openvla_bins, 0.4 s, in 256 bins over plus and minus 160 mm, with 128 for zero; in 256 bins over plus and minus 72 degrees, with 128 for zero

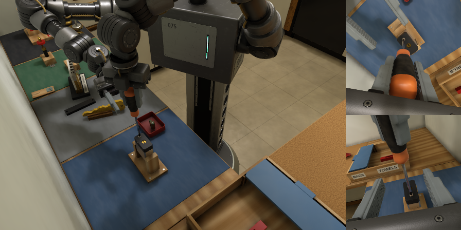R -140 -33 807, 54 75 -39, -84 42 -36, 60. L -112 -38 737, 4 70 72, 96 18 -22, 29. Base. Camera 1689, -4 -69 -72

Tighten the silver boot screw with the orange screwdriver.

128 128 128 128 128 128 138 128 123 123 129 125 125 0 128 128 128
